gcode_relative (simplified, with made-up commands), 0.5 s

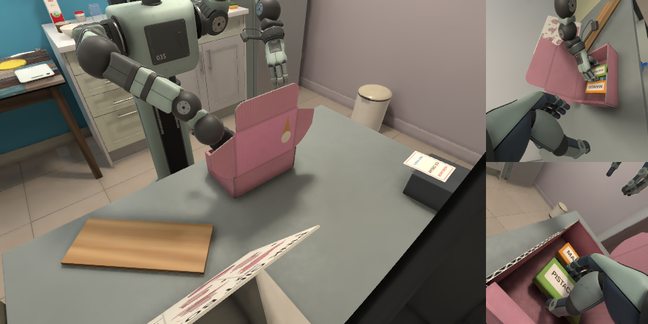R 573 -36 850, 0 1 -100, 3 100 1, 50, tips 13 8 105, 18 70 105, 4 70 105, -11 71 103. L 494 161 1020, 12 14 -98, -80 60 -1, 60, tips 12 -3 104, 18 -76 105, 4 -76 105, -11 -76 102. Base. Camera 1056 -390 1379, -61 45 -65, 61 79 -3

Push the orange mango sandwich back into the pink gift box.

T1 G91 G1 X0.3 Y0.1 Z-0.3 A0.0 B0.0 C0.0 S57.9
T1 M100 (thumb) -0.6 -2.7 0.0
T1 M100 (index) 0.0 3.0 0.0
T1 M100 (middle) 0.0 6.0 0.6
T1 M100 (ring) -0.1 2.6 0.0
T2 G91 G1 X0.0 Y0.0 Z0.0 A0.0 B0.0 C0.0 S60.3
